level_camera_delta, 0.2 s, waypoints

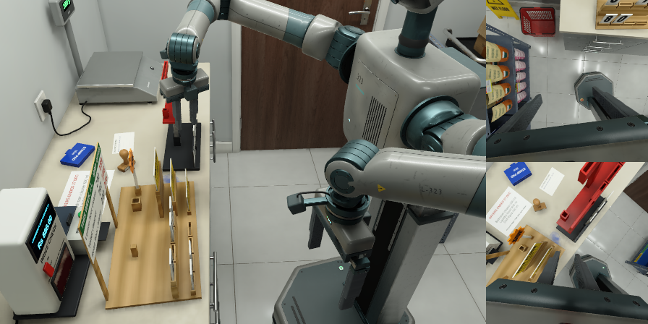R -165 693 1006, -7 98 16, 84 -3 55, 38. L 171 653 456, 0 100 0, -27 0 96, 128. Base. Camera 937, 1 64 77, 100 -1 0

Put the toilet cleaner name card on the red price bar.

R479531457491523496500 L500500500 B500500500
